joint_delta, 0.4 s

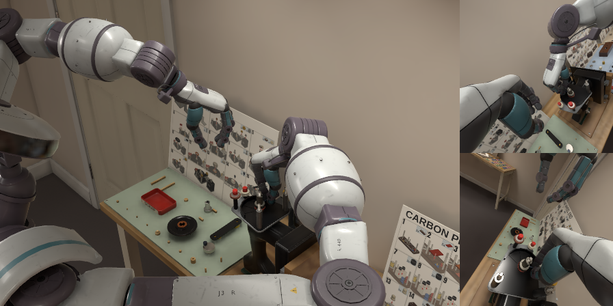R joints 117 47 -83 102 105 -64 -26, 704 -85 1036, -2 -4 -100, 19 98 -4, 0, tips 21 48 153, 25 67 155, 9 55 81. L joints 147 48 -102 122 81 -64 55, 648 61 1164, 1 -1 -100, -91 42 -1, 22, tips 21 -37 153, 33 -79 155, 9 -79 155. Torso joints 424. Base. Camera -111 -908 1948, 53 63 -56, 75 -67 -4

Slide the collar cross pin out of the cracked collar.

R500497501494501498497500t501506498i501495499m500500500 L500500500500500500500501t500500500i500500500m500500500 B500500500
